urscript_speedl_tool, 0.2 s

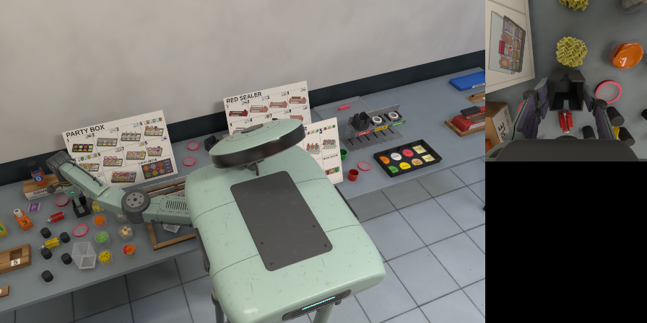R -670 1271 973, 0 100 0, 40 0 -92, 55. Base. Camera 2107, 0 72 69, 100 0 0

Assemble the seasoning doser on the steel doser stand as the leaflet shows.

speedl(in_tool([-0.001, 0.000, -0.109, 0.00, 0.00, 0.00]), a=5)
rq_move(143)
set_base([0.000, 0.000, 0.00])
